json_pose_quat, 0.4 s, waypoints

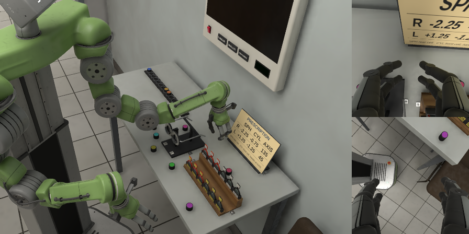R 384 -41 105, 4 31 -95, 99 12 9, 126, tips 18 -74 147, 18 74 147, -18 74 147, -18 -74 147. L 449 534 78, 8 15 -99, 87 -50 -1, 36, tips 18 26 147, 18 -26 146, -18 -25 147, -18 26 147. Base. Camera 812 -545 1100, -37 67 -64, 86 50 3
{"right": {"position": [0.384, -0.041, 0.105], "rotation": [0.086, -0.650, -0.743, -0.133], "gripper": 0.126, "thumb": [0.018, -0.074, 0.147], "index": [0.018, 0.074, 0.147], "middle": [-0.018, 0.074, 0.147], "ring": [-0.018, -0.074, 0.147]}, "left": {"position": [0.449, 0.534, 0.078], "rotation": [0.045, -0.864, -0.497, -0.070], "gripper": 0.036, "thumb": [0.018, 0.026, 0.147], "index": [0.018, -0.026, 0.146], "middle": [-0.018, -0.025, 0.147], "ring": [-0.018, 0.026, 0.147]}, "base": [0.000, 0.000, 0.000]}

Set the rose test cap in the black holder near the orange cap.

{"right": {"rotation": [0.086, -0.650, -0.743, -0.134]}, "left": {"position": [0.563, 0.423, 0.065], "rotation": [0.027, -0.916, -0.397, -0.059], "middle": [-0.018, -0.025, 0.146], "ring": [-0.018, 0.025, 0.147]}}
